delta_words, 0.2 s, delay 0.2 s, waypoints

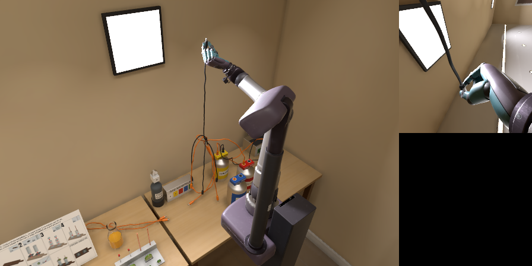R 34 408 1276, -33 -77 55, -87 1 -50, 2, tips 14 35 124, 16 59 126, 7 45 63, -10 44 55, -22 42 50. Base. Camera 2266, 0 58 81, 100 0 0

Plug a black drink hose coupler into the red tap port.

R up 5 tipaway 0 close 2t505531486i506468484m500500500r500500500l501498502 B500500500
